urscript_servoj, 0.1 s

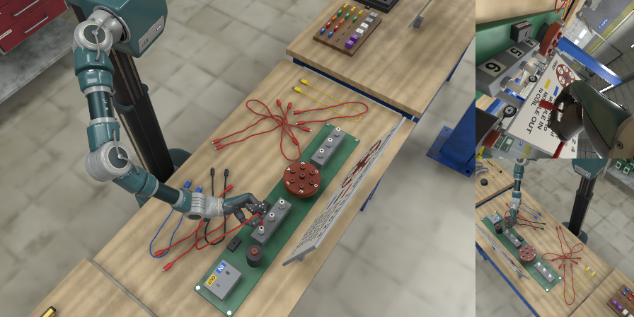R joints 58 48 -113 69 -96 -46 94, 653 -253 970, 98 -15 -12, 15 99 1, 0, tips 18 37 105, 19 53 107, 6 45 63, -10 42 56, -22 42 51. Torso joints 891. Base. Camera 889 -722 2181, -30 44 -85, 87 49 -5
servoj([1.0175, 0.8408, -1.9752, 1.2104, -1.6831, -0.7981, 1.6360])
rq_move(255)
set_thumb([0.018, 0.037, 0.105])
set_index([0.019, 0.053, 0.107])
set_middle([0.006, 0.045, 0.063])
set_ring([-0.010, 0.042, 0.056])
set_little([-0.022, 0.042, 0.051])
set_torso([0.891])
set_base([0.000, 0.000, 0.0000])

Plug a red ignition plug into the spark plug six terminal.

servoj([1.0136, 0.8225, -1.9822, 1.1770, -1.6958, -0.7920, 1.6470])
set_thumb([0.020, 0.054, 0.095])
set_index([0.023, 0.037, 0.096])
set_ring([-0.011, 0.042, 0.056])
set_base([0.000, 0.000, 0.0002])
